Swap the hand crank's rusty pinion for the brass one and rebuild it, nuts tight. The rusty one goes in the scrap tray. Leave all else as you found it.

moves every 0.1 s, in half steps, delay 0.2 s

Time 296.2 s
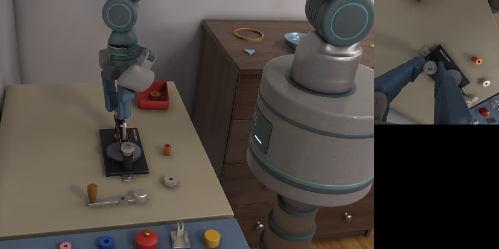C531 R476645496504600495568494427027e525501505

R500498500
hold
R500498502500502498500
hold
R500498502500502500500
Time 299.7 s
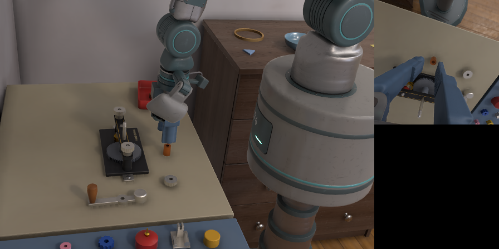C531 R504649478500600500523500403029e535495491

R502498502
hold
hold
hold
R502498500
R502500500
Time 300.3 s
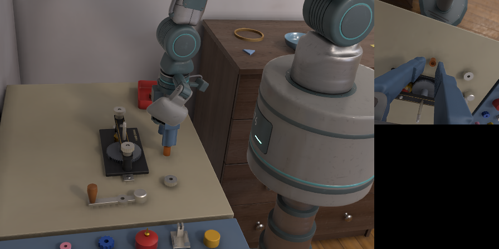C531 R505650478500600500523500403026e534496490

R502518500
R504536500
R504540500
R502528500500500500494
R502514502
R502506504500500500484
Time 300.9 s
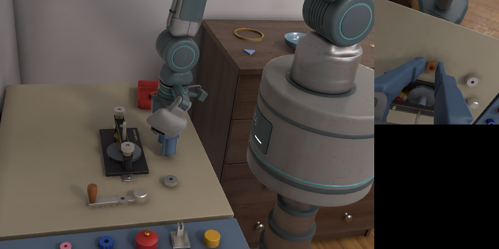C531 R505657478500600500523500403026e529501488

R500502506
R500500506
hold
hold
hold
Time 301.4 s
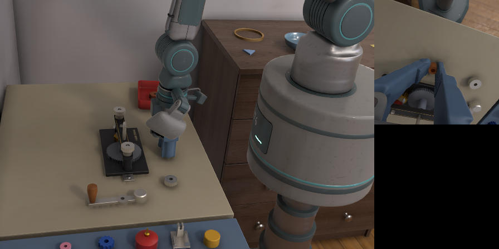C531 R505659479500600500523500403016e527502488

R502496502
R502492502
R502486502
R502476502
R494460500500502500500
R484446496500506500500
R462432492500510500500
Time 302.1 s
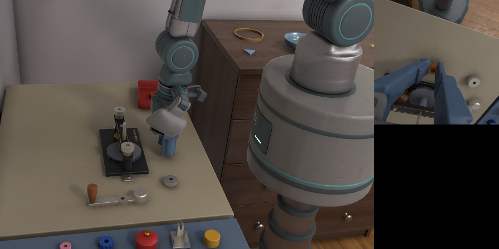C531 R505656479500600500523500403016e529500488

R440426486500516500500
R426424484500518500500
R424428482500520500500
R432438484500518500500
R442454486500516502500
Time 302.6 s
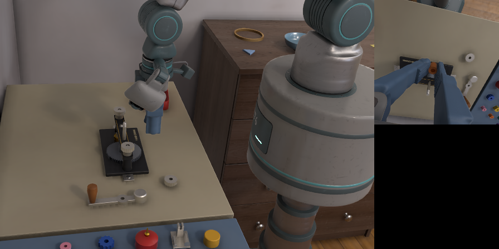C531 R493640476500600500513500401016e537493492

R458482492500510502500
R476508496500506502500
R490516498
R500510500
R502502500
